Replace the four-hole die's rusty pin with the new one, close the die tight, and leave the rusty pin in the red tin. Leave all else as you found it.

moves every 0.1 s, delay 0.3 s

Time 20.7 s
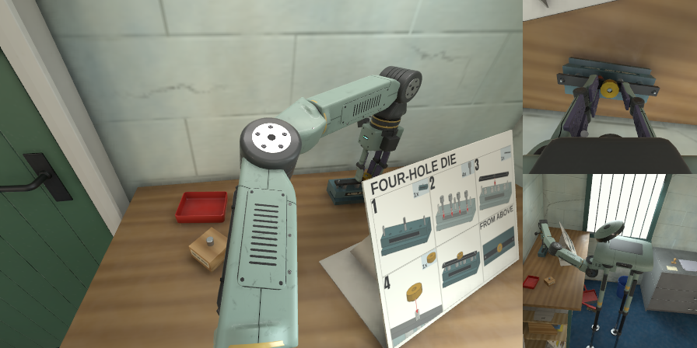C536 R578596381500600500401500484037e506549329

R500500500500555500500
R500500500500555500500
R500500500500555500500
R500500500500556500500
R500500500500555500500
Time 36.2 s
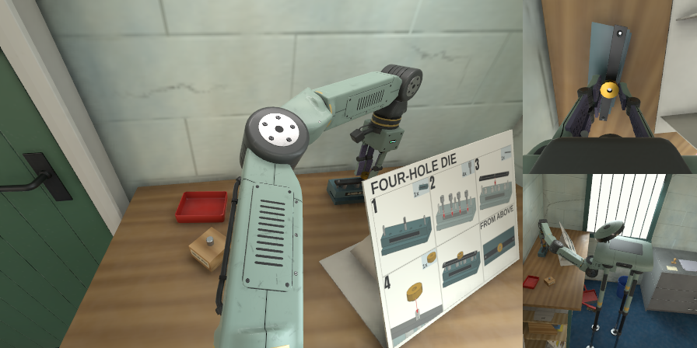C536 R578595381500600500530500405028e507544327

R500500500500507500509
R500500500500518500500
R499500500500530500500
R500500500500542500500
R500500500500551500500
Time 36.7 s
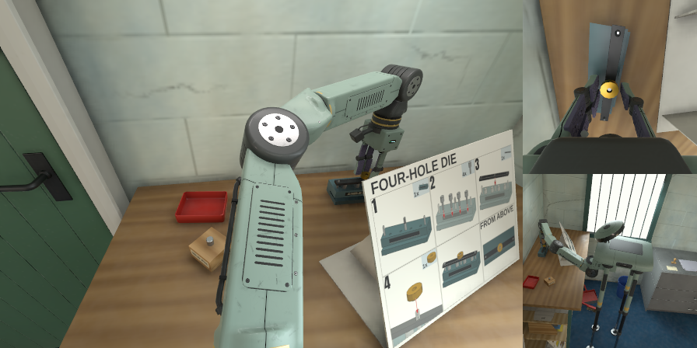C536 R578595381500600500523500403037e507544327

R500500500500554500500
R500500500500554500500
R500500500500556500500
R500501500500555500500
R500500500500554500500
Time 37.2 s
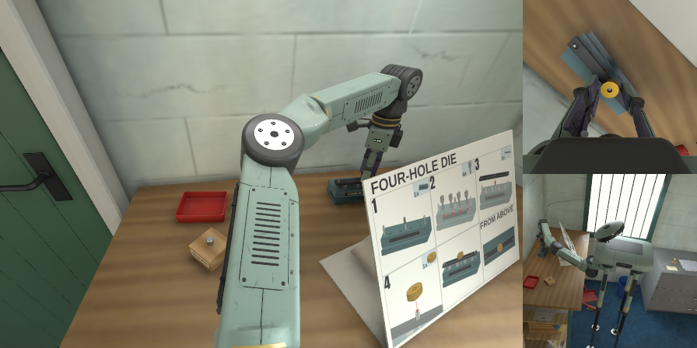C536 R578595381500600500440500420037e506547328

R500500500500555500500
R500500500500556500500
R500500500500556500500
R500500500500555500500
R500501500500555500500
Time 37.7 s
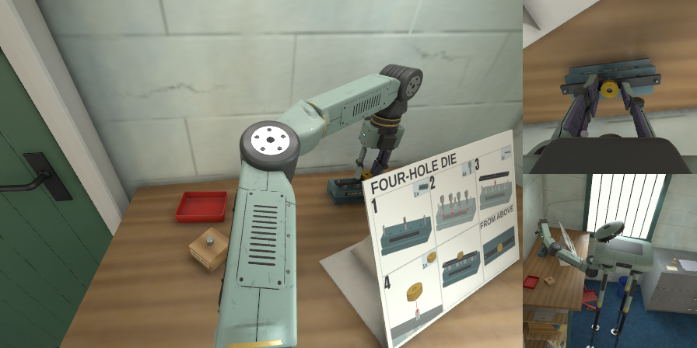C536 R578595381500600500401500510037e506551330

R500500500500555500500
R500500500500555500500
R501500500500555500500
R500500500500555500500
R500500500500556500500
